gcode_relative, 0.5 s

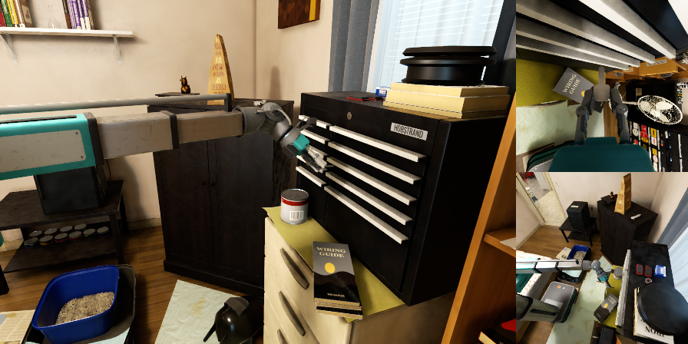R 139 -872 310, -48 -60 -64, -79 -3 62, 22. Camera -549 -442 583, 88 -32 -35, -34 -94 0

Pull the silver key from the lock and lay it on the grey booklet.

G91 G1 X-51.8 Y10.4 Z-26.6 A2.1 B-20.2 C-2.0 S12.4
